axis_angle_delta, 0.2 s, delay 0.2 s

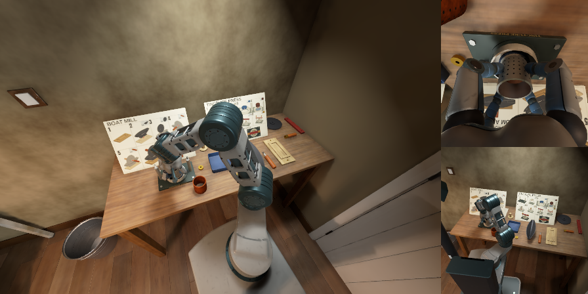R 540 156 75, 36 -1 -93, 69 68 26, 63, tips 0 -41 157, 41 0 157, 0 41 158, -41 0 158. Base. Camera 13 129 715, 63 -30 -72, -42 -91 0

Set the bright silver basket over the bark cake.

position: 0.0 0.0 0.0; gripper: 7.7; thumb: 0.0 -0.8 0.0; index: 0.8 0.0 0.0; middle: 0.0 0.8 0.0; ring: -0.8 0.0 0.0
base: 0.0 0.0 0.0
